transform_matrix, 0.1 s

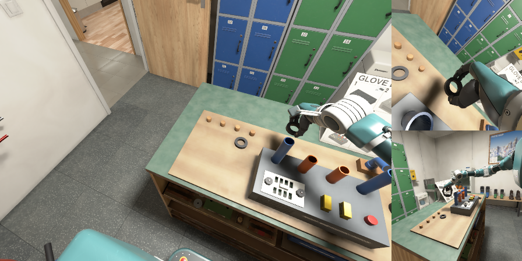R 633 -141 170, 6 0 -100, 97 24 6, 47, tips 14 15 124, 24 77 125, 7 77 125, -10 41 58, -21 40 53. Base. Camera 124 26 663, 56 25 -79, 40 -92 0
matrix: -0.236 0.970 0.061 0.633 0.972 0.236 0.002 -0.141 -0.013 0.059 -0.998 0.170; gripper: 0.047; thumb: 0.014 0.015 0.124; index: 0.024 0.077 0.125; middle: 0.007 0.077 0.125; ring: -0.010 0.041 0.058; little: -0.021 0.040 0.053
base: 0.000 0.000 0.000

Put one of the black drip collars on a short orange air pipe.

matrix: -0.014 0.995 0.099 0.584 1.000 0.015 -0.017 -0.171 -0.019 0.098 -0.995 0.190; gripper: 0.032; thumb: 0.016 0.030 0.122; index: 0.023 0.070 0.124; middle: 0.007 0.070 0.123; ring: -0.010 0.041 0.057; little: -0.022 0.041 0.051
